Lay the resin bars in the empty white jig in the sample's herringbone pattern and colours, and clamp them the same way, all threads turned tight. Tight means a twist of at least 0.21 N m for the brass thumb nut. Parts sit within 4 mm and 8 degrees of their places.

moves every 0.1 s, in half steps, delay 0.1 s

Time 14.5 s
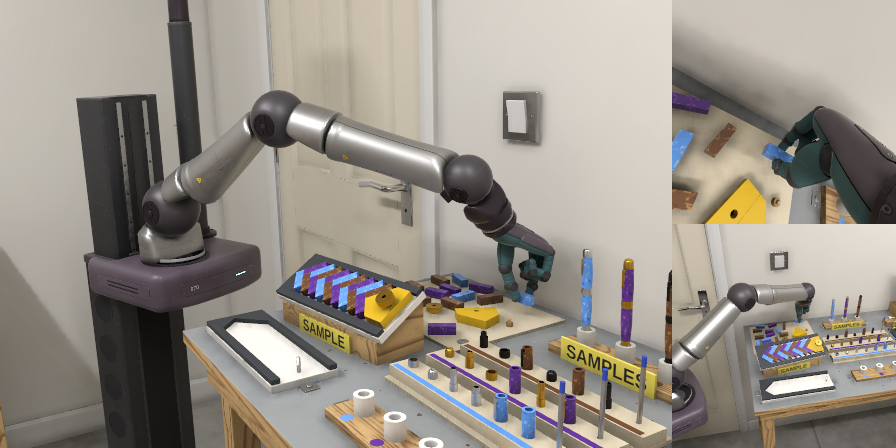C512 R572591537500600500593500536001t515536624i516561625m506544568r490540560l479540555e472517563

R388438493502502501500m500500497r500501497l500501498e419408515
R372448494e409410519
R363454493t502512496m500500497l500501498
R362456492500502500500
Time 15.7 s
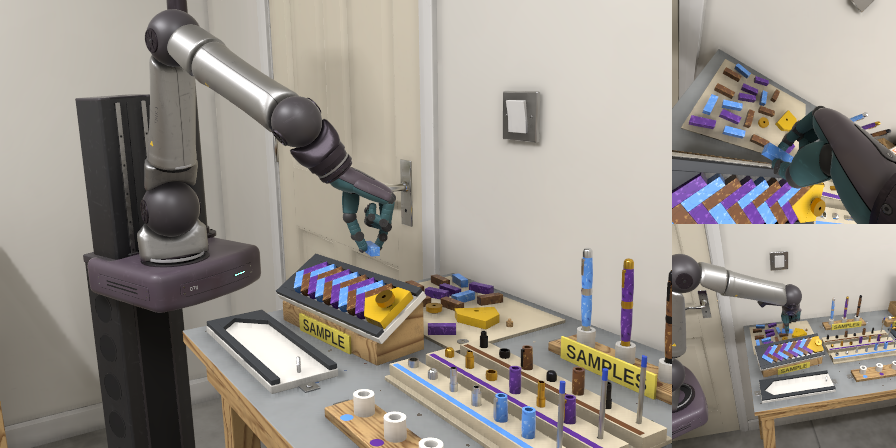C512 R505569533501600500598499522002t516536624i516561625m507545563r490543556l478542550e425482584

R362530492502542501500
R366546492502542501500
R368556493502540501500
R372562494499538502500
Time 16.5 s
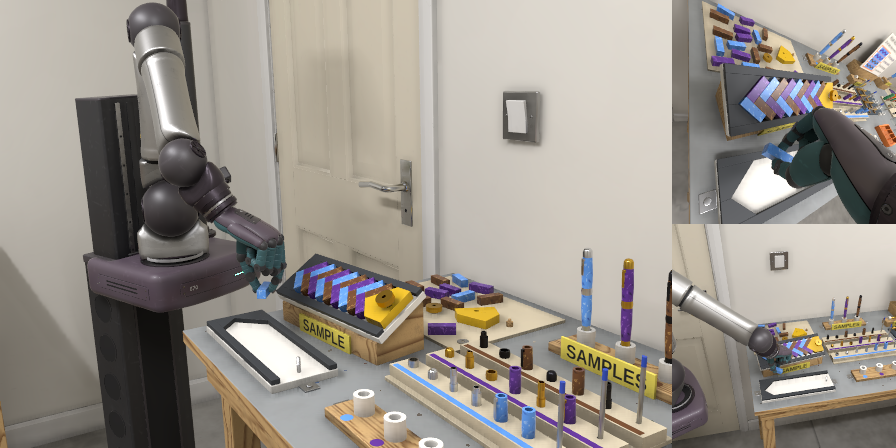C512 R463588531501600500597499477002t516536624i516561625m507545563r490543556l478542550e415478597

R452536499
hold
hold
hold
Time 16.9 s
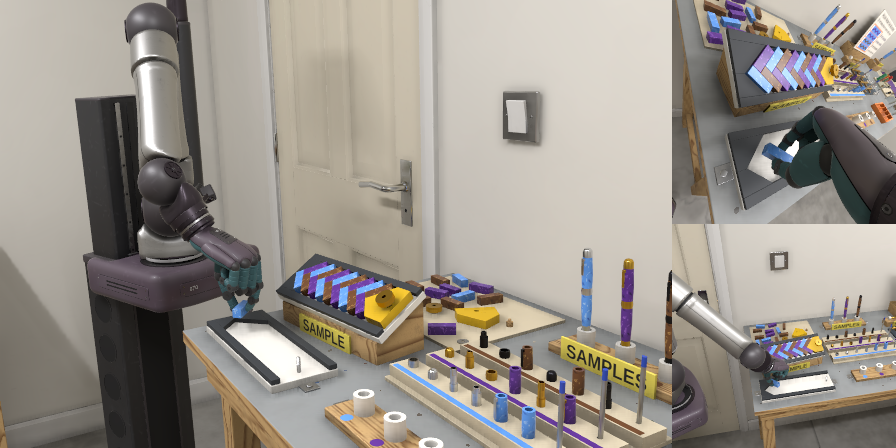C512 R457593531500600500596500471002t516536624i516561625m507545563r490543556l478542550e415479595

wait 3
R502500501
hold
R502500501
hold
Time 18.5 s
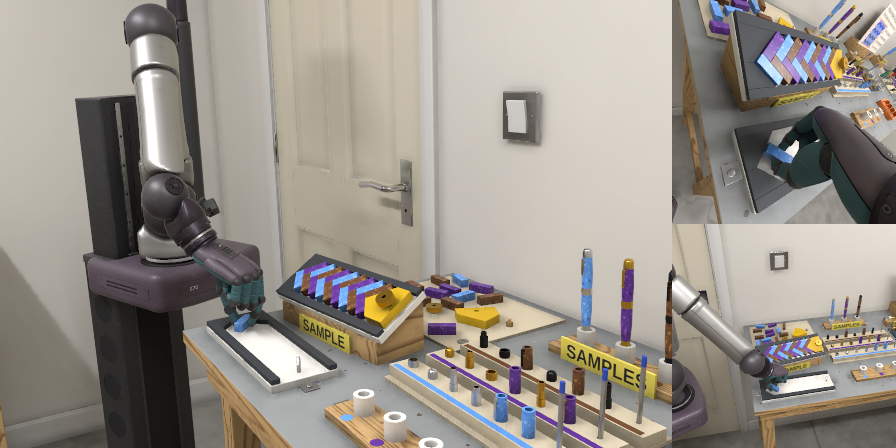C512 R457599532500600500595500470005t516534624i516563625m507545563r490543556l478542550e416479590

hold
Rt500497500i499500500m500499503r500498502l500499502
Rm500499507r500499504l500499503
Ri499500500r500497504l501498506
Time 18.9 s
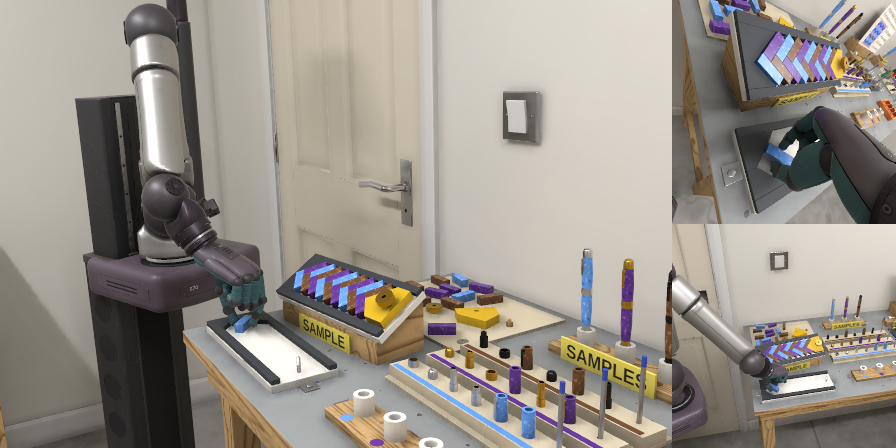C512 R457599532500600500595500470008t516531624i515564625m507544565r490542557l478541552e416479590

R498486499m500500503r500499505l501499503
R500460500t499499500m500500502r500500504l501498503
R511436505500496500500i500501500m500500502r500500504l501499503
R533424514500490500500r500500502
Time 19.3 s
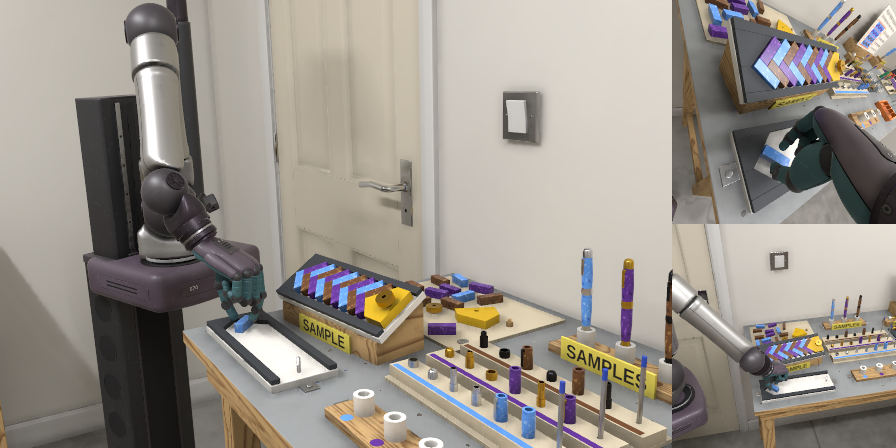C512 R458594532500600500596500471010t515529624i515565625m507544571r490541563l479539557e415479595

R559426525500482500500m499500502r500500502l500500502
R582432533500474500500m499500502r500500502
R597436538500470500500m500500502l500500501
R603436540500468500500m500500502
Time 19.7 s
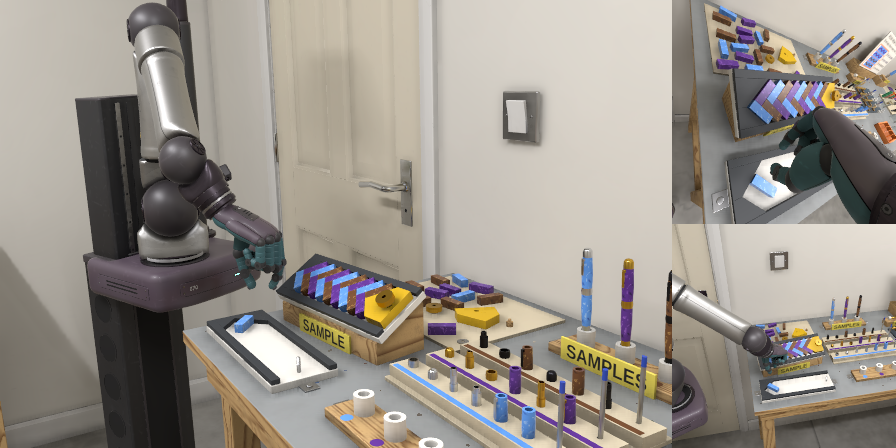C512 R470582536500600500599500484010t515529624i515566625m506544573r490540566l479539559e414478603

R605438543502466501500
R605440543500466500500
R610454543501466498500
R612476544501466498500
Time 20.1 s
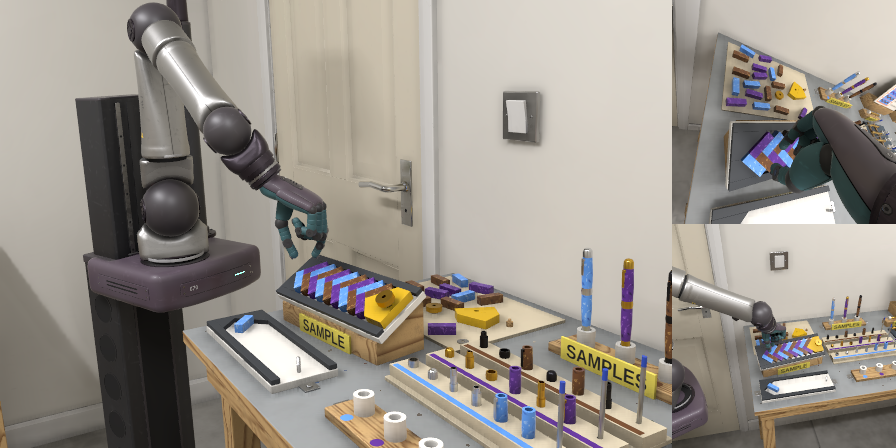C512 R488572544500600500600500504010t515529624i515566625m506543574r490540566l479539559e415478602

R615498546501464498500
R615516546500464500500
R606536542500466500500
R591560537501470498500
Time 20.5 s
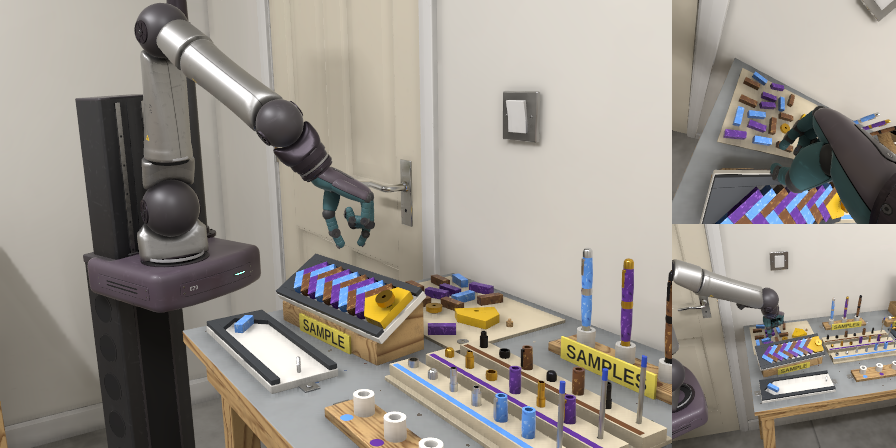C512 R508573551499600500597501525010t515529624i515566625m506543574r490540566l479539559e423480591

R578580532501476498500
R569586528501478498500
R560584524499480497500
R553576523499482497500
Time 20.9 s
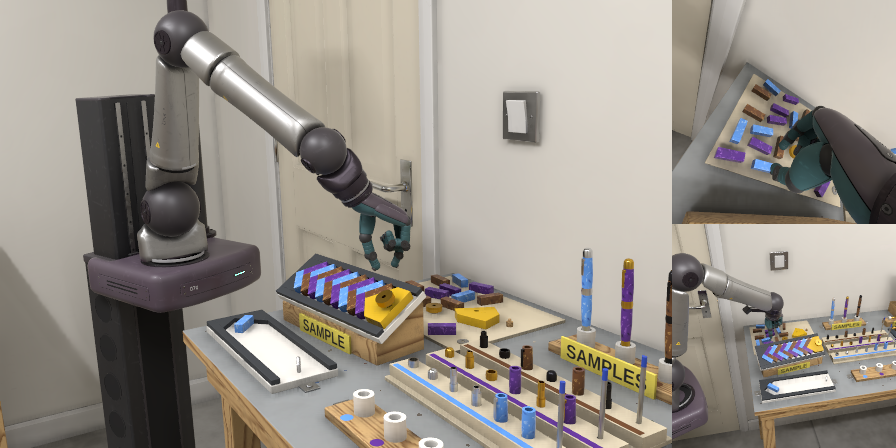C512 R521587556499600500592500538010t515529624i515566625m506543574r490540566l479539559e434485578

R538558519499488497500
R521532511
R507512505500498500500
hold
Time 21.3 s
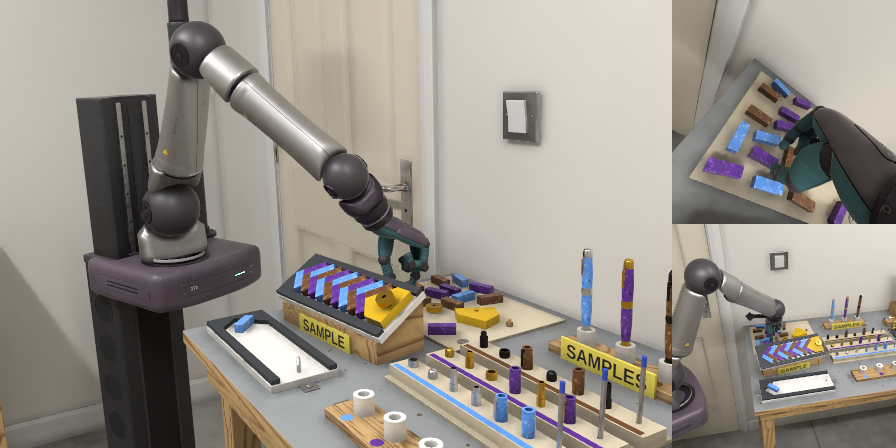C512 R526595559500600500590500543010t515529624i515566625m506543574r490540566l479539559e440489573

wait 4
R496498498
hold
hold
hold
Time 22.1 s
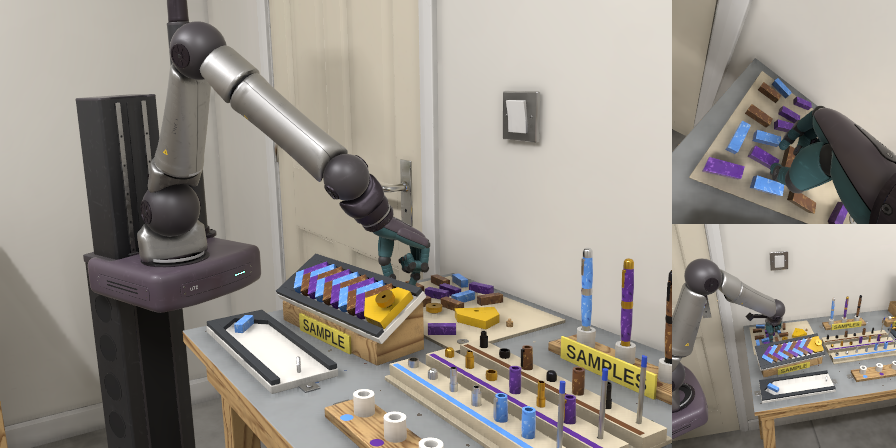C512 R526595558500600500590500543010t515529624i515566625m506543574r490540566l479539559e440489573

R497518501
R496534500t500504500i500495500
R496536500
R496522498t500504500i500495500
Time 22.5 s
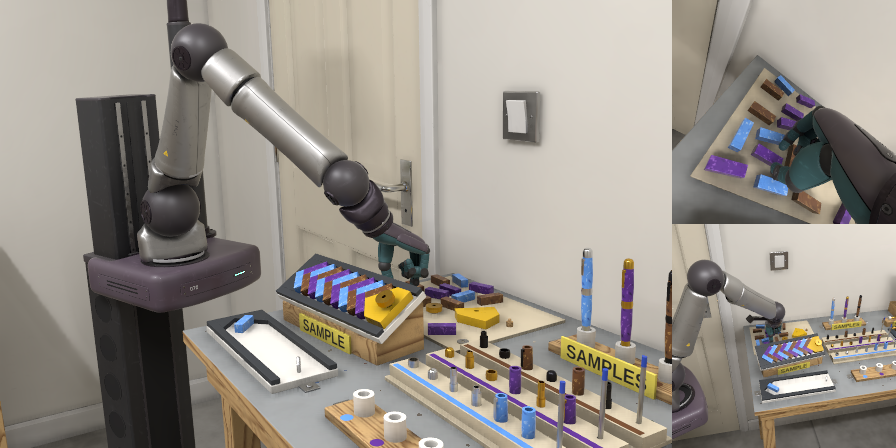C512 R526599558500600500590500543006t515532624i515562626m506543574r490540566l479539559e441491570

Rt500503500i500495500
Rt500504500i500499500
Rt501503499i501495498r500500499
Rt501507498i502491497m500500497r500500497l500501498
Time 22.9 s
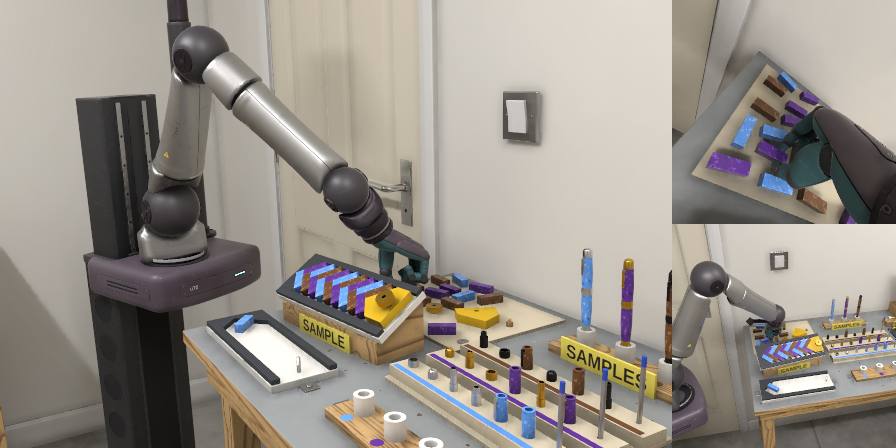C512 R526601558500600500590500543003t515534624i515561626m506544574r490540566l479539559e441491570

Rt501511496i502487495l501500497
Ri502488496m500500497r500500497l501501497
R497484501t501512496m500500497r500500497l501501498
R497456501m500500497r500500497l501500498
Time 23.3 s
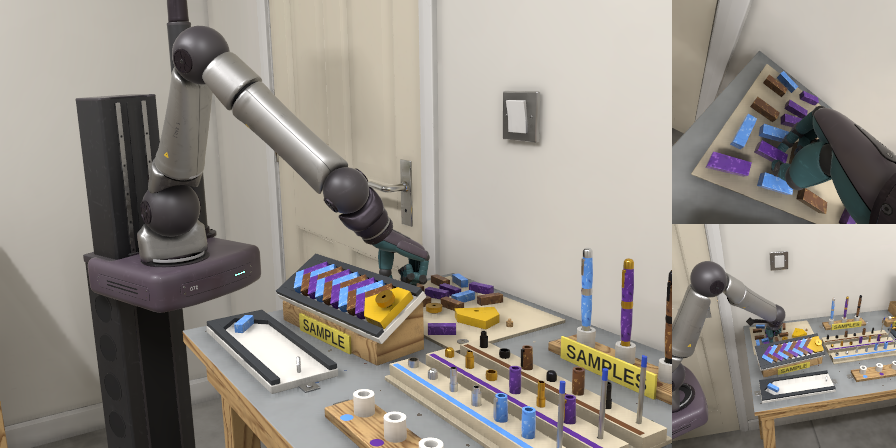C512 R526600558500600500590500543002t515534624i516559625m506544570r490540562l479540556e441491570

R493432497500510500500m500500497r500500497l500500498
R483422493500522500500
R476428490500536500500m500500497r500501497l500500498
R470442489500542500500
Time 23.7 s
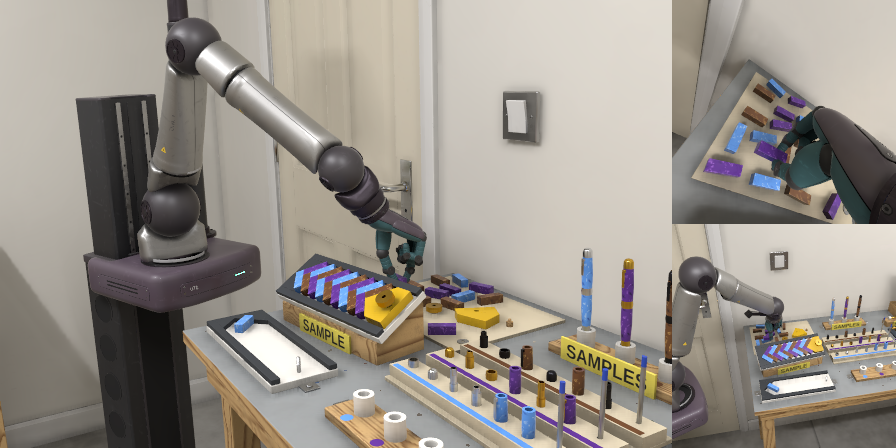C512 R524589557500600500594500533002t515534624i516559625m506544567r490541559l479540554e436486578

R469456486500546500500m500500497r500501498l500501498
R469464486500546500500
R470466485500546500500m500501498r500501499
R467466486500546500500
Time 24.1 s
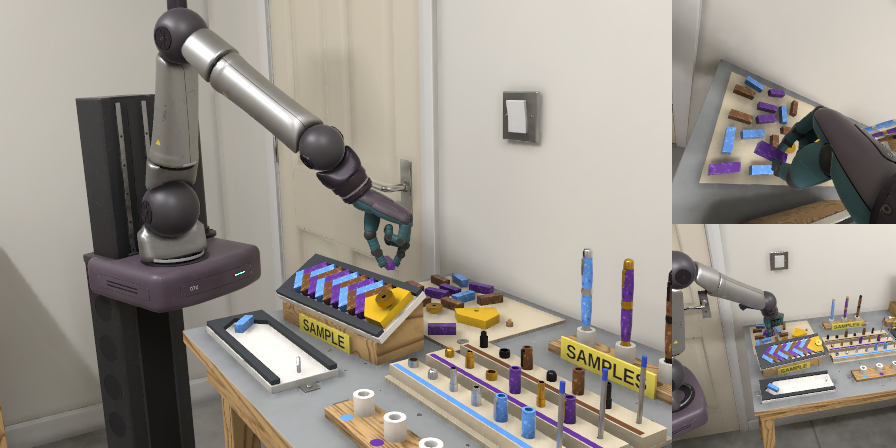C512 R519582555500600500600500506002t515534624i516559625m506544564r490542557l478541552e429481588

R467466486500546500500
R467466486500548500500t502512496m500500499r499501499l500501499
R469468486500548500500
R469468486500546500500
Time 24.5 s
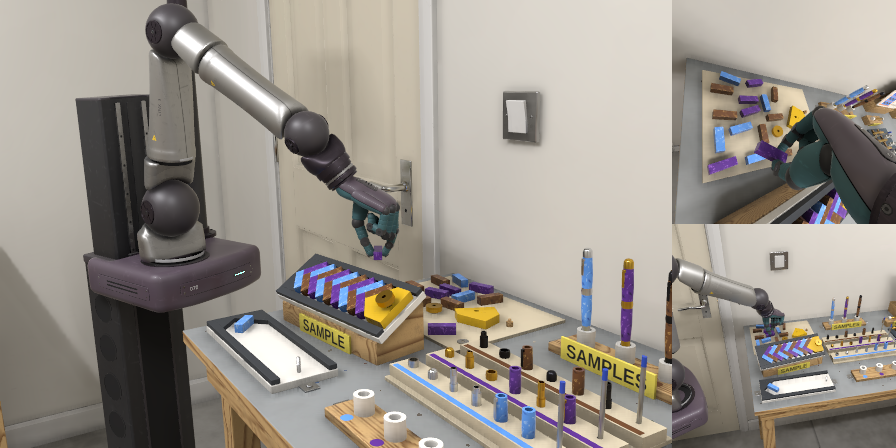C512 R514576552500600501598500478003t515534624i516559625m506545563r490543556l478542551e423479597

R467470486500546500500
R467474486500546500500
R467480486500548500500
R469486486500548500500
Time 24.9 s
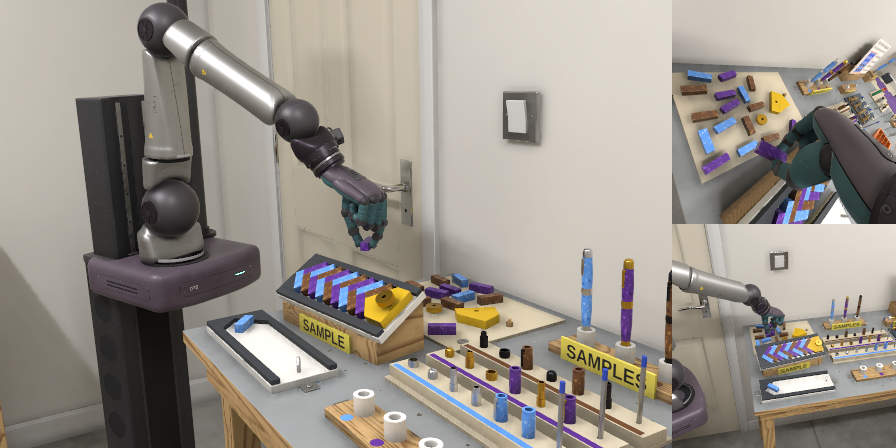C512 R509572550500600501588500453003t515534624i516559625m506545563r489543556l478542551e418478603

R470490485500548500500
R470494485500548500500
R468496484500548500500
R468496484498548499500
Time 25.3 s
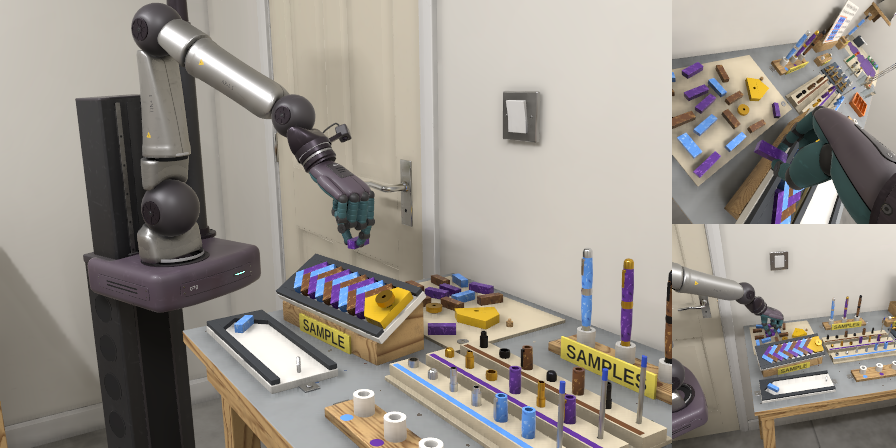C512 R504571548500600501572501430003t515534624i516559625m506545563r489543556l478542551e415478605

R468496484498548499500
R469496486500546500500
R470496485500546500500
R468496484500548500500
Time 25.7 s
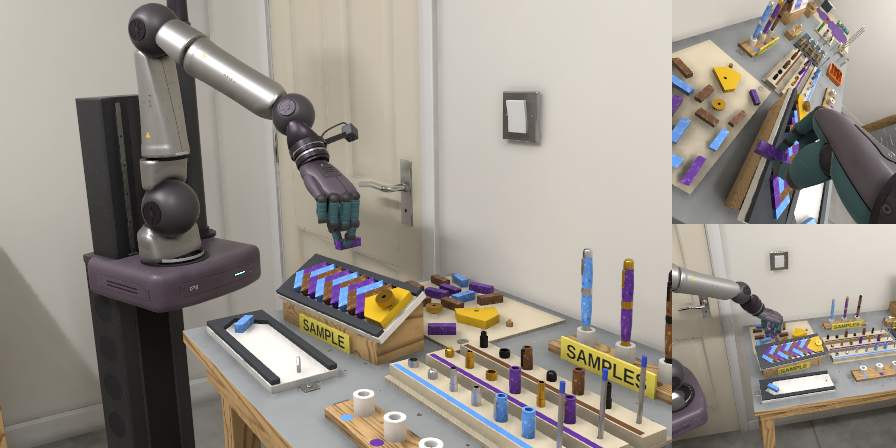C512 R498570545500600500550500413003t515534624i516559625m506545563r489543556l478542551e414478606

R462498481500548500500
R451502477500548500500
R437514470499546502500
R422530464499546502500
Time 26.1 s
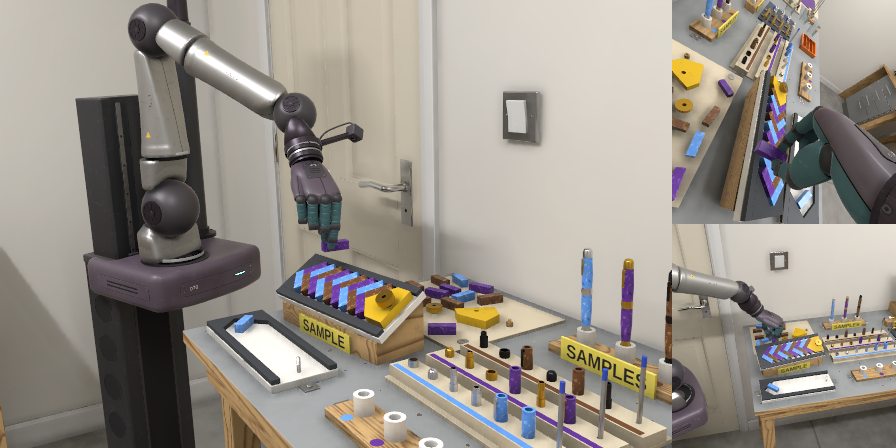C512 R491571541500600500523500403003t515534624i516559625m506545563r489543556l478542551e413478606

R414544458500546500500
R410554457500548500500
R410562457500546500500
R411568459499546502500
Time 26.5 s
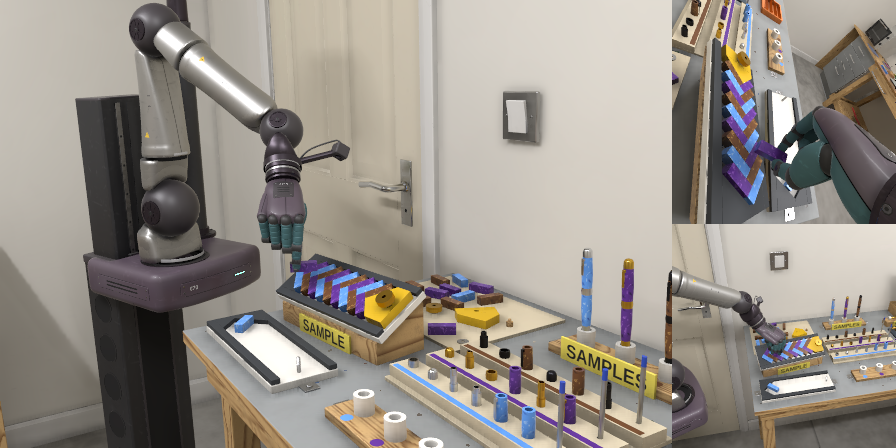C512 R476579534500600500496500400003t515534624i516559625m506545563r489543556l478542551e415478605

R418570462500542500500
R427568466500536500500
R446554474500528500500
R467532486
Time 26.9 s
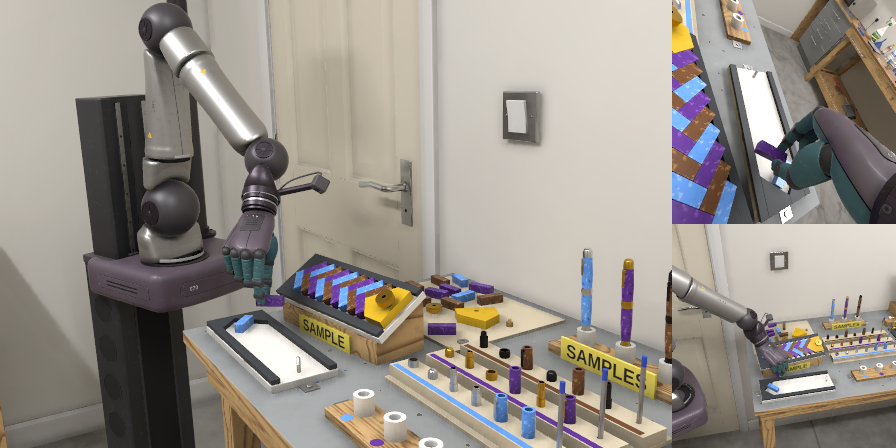C512 R464591528500600500474500404003t515534624i516559625m506545563r489543556l478542551e422478600

hold
hold
hold
hold
R500514500500498500500
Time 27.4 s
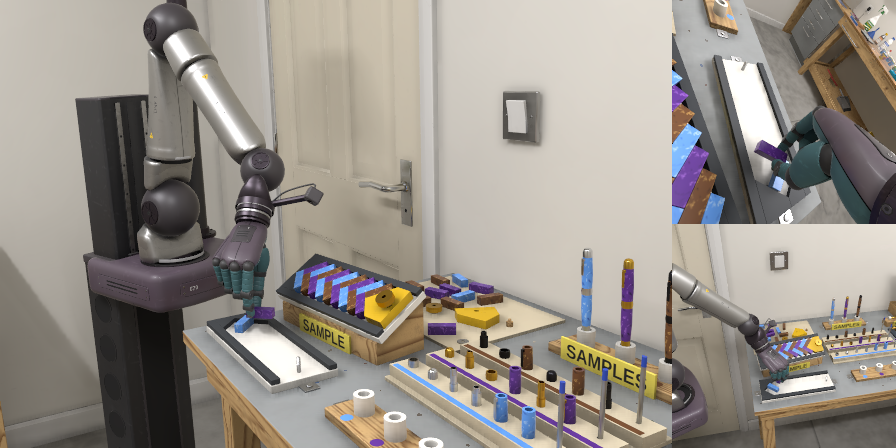C512 R462593527500600500471500404003t515534624i516559625m506545563r489543556l478542551e423479599

R499526502500494500500
R492532508
R488528512
R480518515
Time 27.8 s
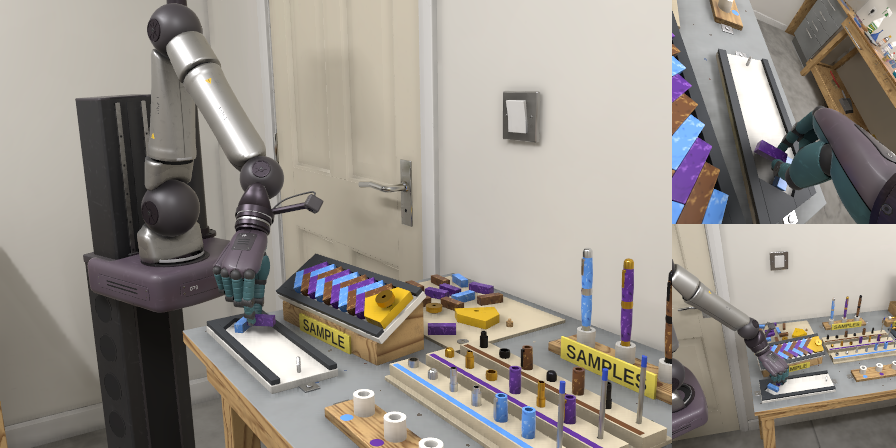C512 R461597528500600500473500404003t515534624i516559625m506545563r489543556l478542551e426479597

R477510514
R473504512
R474500509t502509497i501491497
R482500505t500503499i500497499
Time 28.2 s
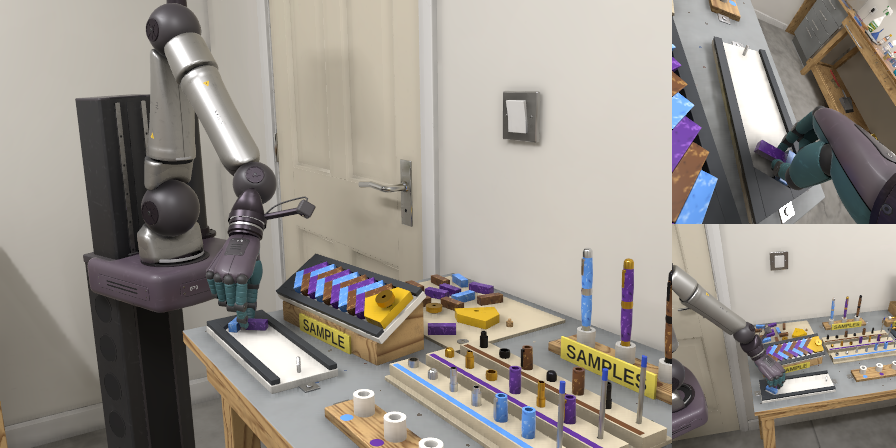C512 R458599530500600500473500404003t516534624i516559625m506545563r489543556l478542551e424479599

R490502502t500499500i500501500
Rt500497500i500503500
hold
Ri500502500
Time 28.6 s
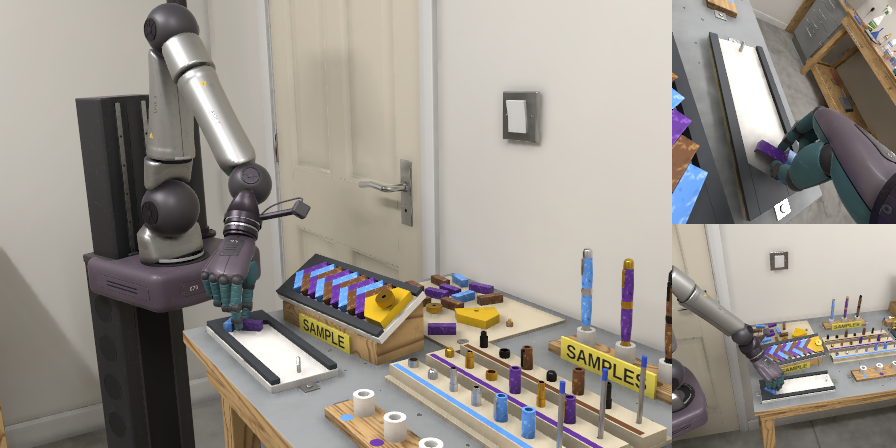C512 R457599530500600500473500404007t516531624i516562625m506545563r489543556l478542551e424479599

Rt500499500m500500502r500498502l500499501
Rt499499500i499502500m500499507r501497504l501498505
Rt499498501m500499505r500499506l501499504
R500482500m500498505r500500504l501498504
R500454500500498500500m500498504r500500502l501498503
